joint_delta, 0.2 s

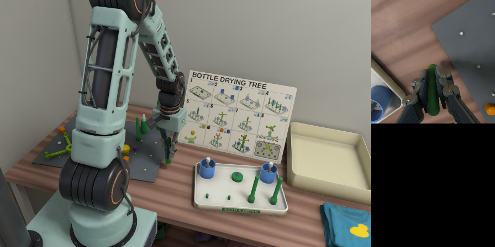R joints 1 20 -5 126 3 34 2, 407 -34 88, 0 0 -100, 17 98 0, 11. Torso joints 340. Base. Camera -325 -262 747, 80 19 -57, 27 -96 5

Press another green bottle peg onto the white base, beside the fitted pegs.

R547475469528505504488489 B500500500
